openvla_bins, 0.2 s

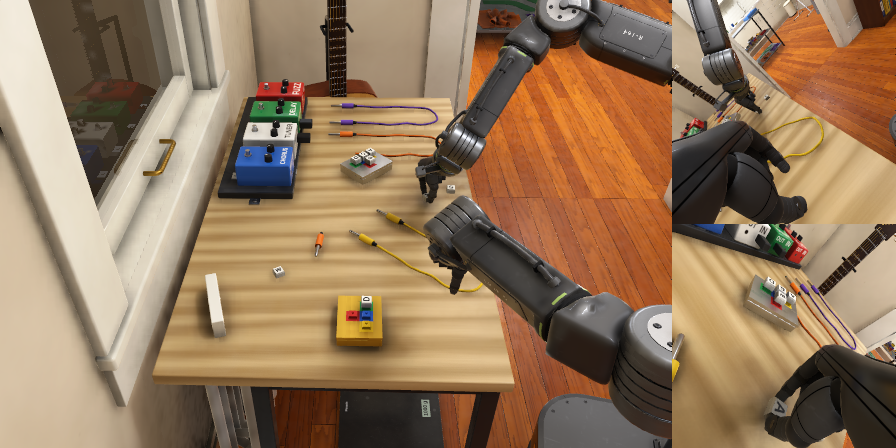R 196 -63 1310, 1 78 63, -29 -60 75, 6, tips 11 25 104, 13 51 105, 5 37 57, -8 34 51, -18 33 47. L 188 86 959, 0 78 63, -19 62 -76, 16, tips 12 -20 105, 13 -60 106, 5 -36 62, -9 -34 55, -18 -33 50. Base. Camera 801, -1 -78 -63

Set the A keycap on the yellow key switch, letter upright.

127 112 112 128 103 108 0 128 128 128 128 128 128 128 128 128 128 129 126 129 129 126 162 131 124 127 134 133 51 128 128 128 128 128 128 128 128 128 128 128 128 128 128 128 128 128 128
